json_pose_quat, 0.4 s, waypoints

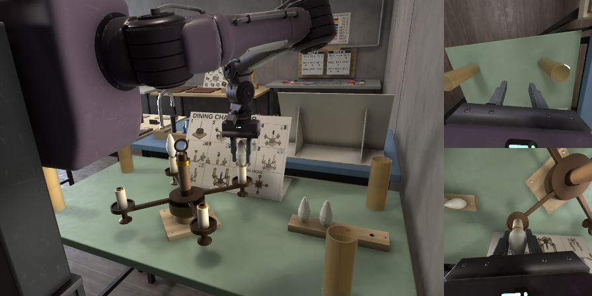R 473 -216 963, -1 1 -100, -9 100 1, 34. L 510 405 1018, 0 0 -100, 96 -26 0, 46. Base. Camera -360 -500 1308, 87 36 -33, 37 -93 -5
{"right": {"position": [0.473, -0.216, 0.963], "rotation": [0.006, 0.047, -0.999, -0.004], "gripper": 0.034}, "left": {"position": [0.510, 0.405, 1.018], "rotation": [0.002, -0.795, -0.607, 0.001], "gripper": 0.046}, "base": [0.000, 0.000, 0.000]}

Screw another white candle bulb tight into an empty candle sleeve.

{"right": {"position": [0.473, -0.217, 0.962], "rotation": [0.007, -0.004, -1.000, -0.004], "gripper": 0.026}, "left": {"position": [0.511, 0.405, 1.018], "rotation": [0.002, -0.795, -0.607, 0.000]}}
